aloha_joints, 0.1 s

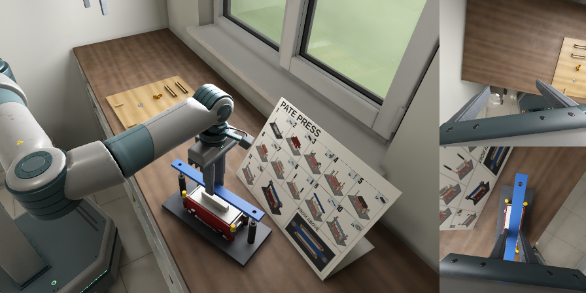R joints 87 104 -82 93 -89 95 -101, 329 -758 155, 0 -1 -100, -100 -3 0, 27. L joints 109 37 -94 81 104 -99 45, 676 256 292, 0 0 -100, 0 -100 0, 128. Torso joints 660. Base. Camera -72 -1119 795, 56 48 -68, 65 -76 0
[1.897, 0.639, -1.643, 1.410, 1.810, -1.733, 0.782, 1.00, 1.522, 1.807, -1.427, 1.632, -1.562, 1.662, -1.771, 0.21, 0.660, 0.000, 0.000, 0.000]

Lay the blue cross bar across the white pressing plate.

[1.897, 0.639, -1.643, 1.410, 1.810, -1.733, 0.782, 1.00, 1.516, 1.807, -1.440, 1.633, -1.561, 1.643, -1.769, 0.01, 0.660, 0.000, 0.000, 0.000]
